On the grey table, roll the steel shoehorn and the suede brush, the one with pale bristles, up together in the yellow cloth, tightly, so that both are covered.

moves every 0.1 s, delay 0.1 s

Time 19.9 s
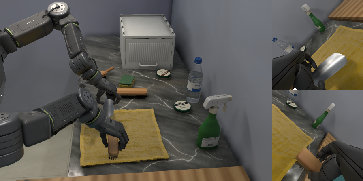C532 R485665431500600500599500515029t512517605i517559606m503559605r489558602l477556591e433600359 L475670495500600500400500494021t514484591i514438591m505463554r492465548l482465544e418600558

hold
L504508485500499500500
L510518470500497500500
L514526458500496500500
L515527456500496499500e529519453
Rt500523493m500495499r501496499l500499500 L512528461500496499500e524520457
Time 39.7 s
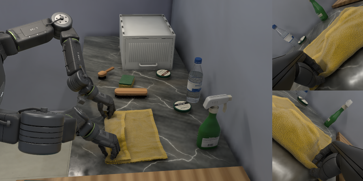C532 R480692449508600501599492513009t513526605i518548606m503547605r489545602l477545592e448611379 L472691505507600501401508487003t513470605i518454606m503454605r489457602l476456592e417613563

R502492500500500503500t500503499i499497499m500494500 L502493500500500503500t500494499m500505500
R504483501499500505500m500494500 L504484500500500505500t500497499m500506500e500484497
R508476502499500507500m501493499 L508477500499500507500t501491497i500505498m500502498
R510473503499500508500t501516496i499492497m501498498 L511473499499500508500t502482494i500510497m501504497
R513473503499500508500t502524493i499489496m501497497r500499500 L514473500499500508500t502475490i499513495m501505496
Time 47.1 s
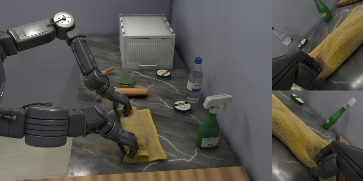C532 R496691451507600501599493513008t512529605i518550605m503548606r489545603l477548592e450611384 L488691508508600501401508487012t513474604i518449605m504450604r489454603l476451591e422611557

Rt500508499i500494500m500494499r500495500l500494500 Li500505500m500503501r500505500l501505500
R500499500t500509499i500494500m500493499l500495499 L500500500t500496500i500505500m500504501r501505500l501505500
R502491501t500505499i500493499m500497499r500498500 L502491500t500495500i500506500l500505500
R505481502t500505498i500492497 L505482500t500494500i500506499m500505500l500504500
R509473503500500501500t501515495i499492497m501494497 L509474500500500501500t500493499i500507498m500506499
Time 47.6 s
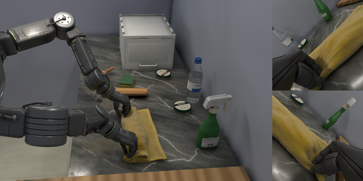C532 R497691451507600501599493513002t513531606i518545606m503544607r489539603l477540591e450610385 L489690508507600501401507487006t512472605i518454606m504455606r490461603l477458592e422611557

R512470502500500502500t502524492i498490496m501492496 L511470500500500502500t500492499i500506498m500506499
R514470503500500503500t502530488i498487494m501491495e498481507 L515469500500500504500t500494498i499502499m500501499e501481492
R516471503500500503500i498486494 L516472500500500504500t501486496i498507498m500502498e503483489
R512480502 L512480500500500503500t502479492i498511496m500505497
R506489501 Lt503475489i498514494m500507497
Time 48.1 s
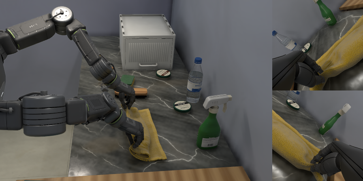C532 R502679452504600500599496513000t513533606i521544606m502544607r489538602l477540591e449603386 L494679508503600501401503487001t512470605i518456606m503458605r490462602l477460592e422604555

R501496500500500501500
Li500514494m501506497
hold
hold
Lt501477490
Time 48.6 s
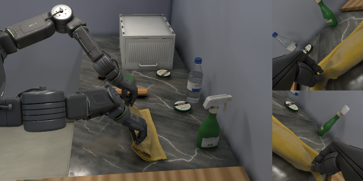C532 R504676453502600500599498513000t512533606i518545606m502544606r489538602l477540591e449601387 L496676508502600500401502487000t514468605i521456606m503459605r490462602l477460592e422602554

Lt500476490m501506497
Lt500476490
hold
hold
R512497501500500499500 L511496501500500499500i493514494
R525494502 L523493502
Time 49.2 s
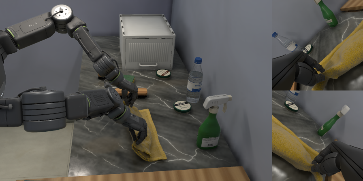C532 R504676453502600500599498513000t512533606i518545606m502544606r489538602l477540591e449601387 L496676508502600500401502487000t515468605i523456606m503459605r490462602l477460592e422602554

R535494503500500498500 L533494503500500498500
R538496504500500497500 L535497504500500497500i494515494m501507497
R537500504500500497500 L535502503e513512481
R536505503500500497500 L534507504500500497500t501476490e514516480
R533511503501500497500 L531512503500500497500i498516493e514518479
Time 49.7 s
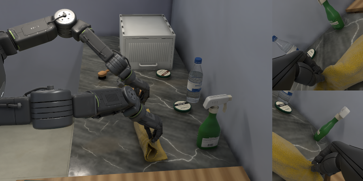C532 R519675455504600500599496513000t512533606i518545606m502544606r489538602l477540591e451604393 L510675510505600500401505487000t514468605i517455606m505460606r490462602l477460592e426605549

R531516502 L527517504
R527520501 L524520504
R523523501 L520522504t500475489
R518524500 L516522503
R513523500 L511521503i494515494
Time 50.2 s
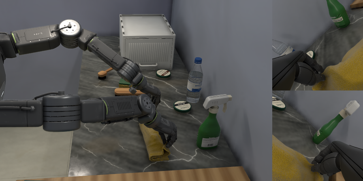C532 R532683456506600501599494513000t512533606i518545606m502544606r489538602l477540591e454613402 L521683512506600500401506487000t516468605i522456606m505459606r490462602l477460592e431614541

R507515499 L506515501
hold
Li498516493
R498500499
hold
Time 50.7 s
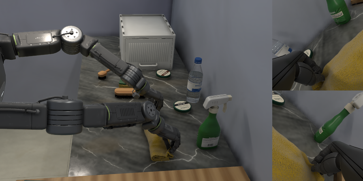C532 R534688456506600501599493513000t512533606i518545606m502544606r489538602l477540591e454619405 L524688512507600500401507487000t514468605i518455606m505460606r490462602l477460592e433619538

hold
hold
R499499500
Rt503524490i499488495m502492496r500501500l500502501 Lt500478491i498515494m499505497r499499500l500498500
Rt501511496i499496498m501499498r500506500l499507501 Lt499490495i499505497m499498498r499494500l499494501
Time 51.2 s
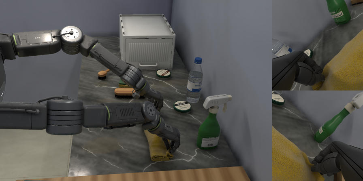C532 R534688456507600501599493513000t512533606i518545606m502544606r489538602l477540591e454619405 L524688512507600500401507487000t515467605i519455606m505459606r490462602l477460592e433619538

Rt500496498i500508500m501508499r499516502l499515501 Lt498503499i499493500m499491499r499484502l499487501
Rt500491499i499511500m500509499r499514500l500514500 Lt497508499i498492499m500491499r500488500l500488500
Rt500490499i500509499m501508499r501510500 Lt498510500i498491499m500488500
Rt500491499i500504499r501504499l501504499 Li499495499m500493500r501496499l501495499
Rt500497500m500501500 Lt500503500i499498500l501496500
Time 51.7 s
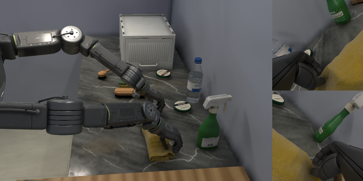C532 R534688456507600501599493513017t513525604i518555605m504554605r489554603l476555592e454619406 L524688512507600500401507487016t513475604i518446605m504447605r489448602l476447592e433619538

Ri500499500
Rt500501500 Lt500499500m500501500r500499500l500499500
hold
R501498500500500499500t500495500i500506500m500506500r500506500l500506500 L501497500500500499500t500505500i500494500m500495500r500494500l500494500
R506495500500500497500 L506494501501500498500t500506500
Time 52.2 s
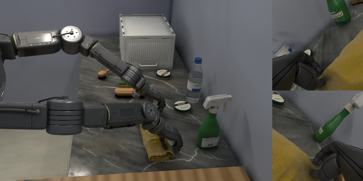C532 R534688456507600501599493513018t513524604i518554605m503554605r489555602l477556592e454619405 L524688512507600500401507487018t513476604i517445605m504446605r490445602l477444592e433619538

R507487500 L507487502501500497500r500495500
R504478499500500497500t500493500i500507500m500507500r500507500l500507500 L504479502t500508500i500493500m500492501r500493500l500493500
R497470497t500496500i500504500m500504500r500504500l500504500 L497471503500500498500t500504500i500496500m500495501r500496500l500496500e497482506
R490466493t500492500i500508500m500508500r500508500l500508500 L489466505t500508500i500492500m500492500r500492500l500492500
R480468488t500488500i500511500m500511500r500511500l500511500 L478468508t500512500i500489500m500489500r500488500l500489499
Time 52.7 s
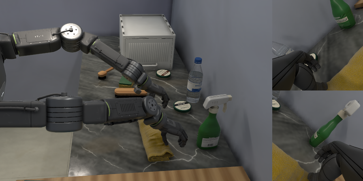C532 R536681455510599501599490513036t513515604i518564605m503564605r489564602l476566592e454616405 L526681513510599501401510487037t512485604i517436605m504436606r490436602l477434592e432617539

R469473481t500484500i500515500m500516500r500514500l500514498 L465473512t500516500i500485500m500485500r500486500l500486497
R458479475500500501500t500484500i500514500m500517499r500514499l500513496 L454479516500500501500t500516500i500486500m500483500r500486499l500487496
R451483470500500502500t500488500m500512500r500511499 L446483520500500502500t500512500r500489499e470476543
R447485468i500505500m500506500r500507500l500505498e478477451 L442484521i500494500r500493500e466478542
R446486467500500503500i500503500r500504500e475486450 L440485521500500503500l500498499e463487544
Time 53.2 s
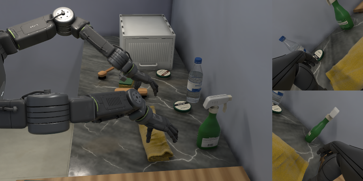C532 R522671446510599501599490513078t512494605i518583605m503585605r489584602l476584588e450604388 L509671519510599501401510487077t512506604i517417606m504415606r490416602l477416588e423605553

R446486467e473494449 L440486521e460496545
R446485468 L441486522
R456488473499500502500 L452489517500500502500
R472493484 L470493510
R488498493 L487497504
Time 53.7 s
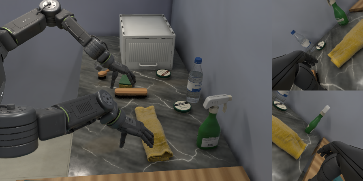C532 R501665432509600501599491513080t512493604i518585605m503586606r489586602l476584588e439600366 L486665527508600501401508487080t512507604i517415605m504414605r490414602l477415587e405601571

hold
hold
hold
hold
hold
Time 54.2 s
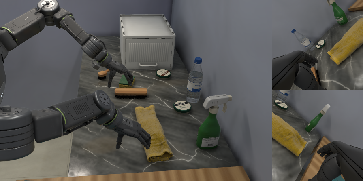C532 R500665431507600501599493513080t512493604i518585605m503586606r489586602l476584588e437600364 L484665527507600501401507487080t512507604i517415605m504414605r490414602l477415587e403601573

hold
hold
hold
hold
hold
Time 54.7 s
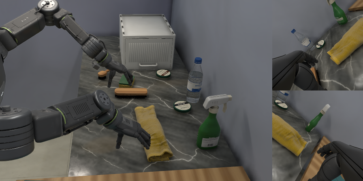C532 R500665431507600501599493513080t512493604i518585605m503586606r489586602l476584588e437600364 L484665527507600501401507487080t512507604i517415605m504414605r490414602l477415587e403601573

hold
hold
hold
hold
hold
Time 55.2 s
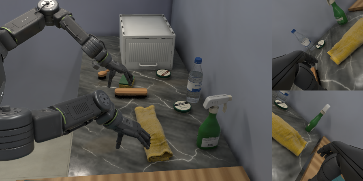C532 R500665431507600501599493513080t512493604i518585605m503586606r489586602l476584588e437600364 L484665527507600501401507487080t512507604i517415605m504414605r490414602l477415587e403601573

done
